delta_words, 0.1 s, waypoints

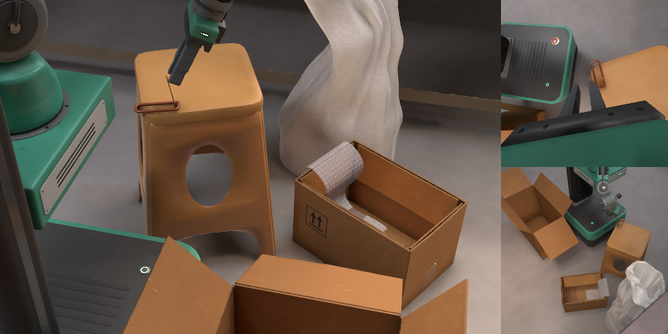R -147 827 1276, -44 90 -5, -10 0 99, 20. Camera 1385, 0 64 77, 100 0 0

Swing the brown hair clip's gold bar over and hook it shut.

R left 9 down 4 away 17 tipaway 0
